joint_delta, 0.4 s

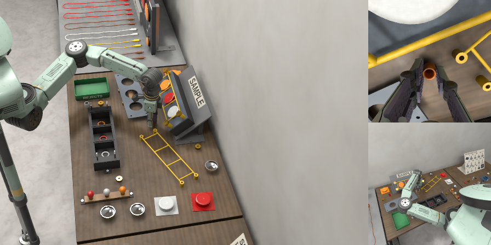R joints -34 102 88 98 -103 -90 -22, 723 -146 27, -1 0 -100, -68 -73 1, 20. Torso joints 615. Base. Camera -13 -1382 1423, 43 58 -70, 83 -55 6

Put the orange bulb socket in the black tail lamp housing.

R459529463548464483465493
